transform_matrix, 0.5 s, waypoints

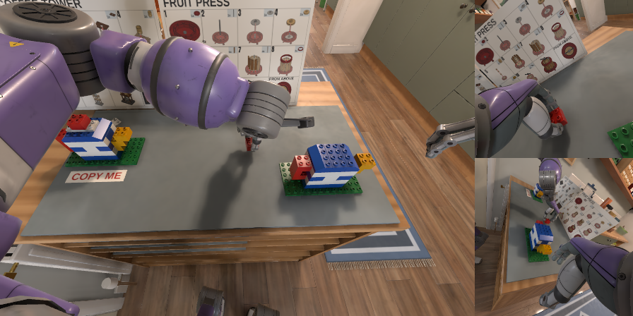R 443 -325 160, 0 0 -100, 36 93 0, 73, tips 15 3 124, 23 91 125, 6 91 125, -10 40 66. L 481 65 51, 0 0 -100, -92 -40 0, 26, tips 15 -26 124, 24 -67 126, 6 -67 125, -10 -41 57. Base. Head 15 55. Camera 159 18 434, 55 15 -82, 26 -96 0
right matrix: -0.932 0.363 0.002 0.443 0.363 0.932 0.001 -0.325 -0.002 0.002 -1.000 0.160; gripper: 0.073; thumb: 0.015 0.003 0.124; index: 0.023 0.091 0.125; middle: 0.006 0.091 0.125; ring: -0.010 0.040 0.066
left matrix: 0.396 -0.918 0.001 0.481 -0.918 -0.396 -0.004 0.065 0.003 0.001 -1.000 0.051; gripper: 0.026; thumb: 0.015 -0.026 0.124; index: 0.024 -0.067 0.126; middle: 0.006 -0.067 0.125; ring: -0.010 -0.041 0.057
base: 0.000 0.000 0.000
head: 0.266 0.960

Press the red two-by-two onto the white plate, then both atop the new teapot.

right matrix: -0.932 0.363 0.003 0.443 0.363 0.932 0.000 -0.324 -0.003 0.001 -1.000 0.161; gripper: 0.074; index: 0.023 0.092 0.125
left matrix: 0.601 -0.800 0.001 0.476 -0.800 -0.601 0.001 0.199 0.000 -0.001 -1.000 0.071; gripper: 0.012; thumb: 0.017 -0.043 0.120; index: 0.022 -0.057 0.123; middle: 0.006 -0.058 0.122
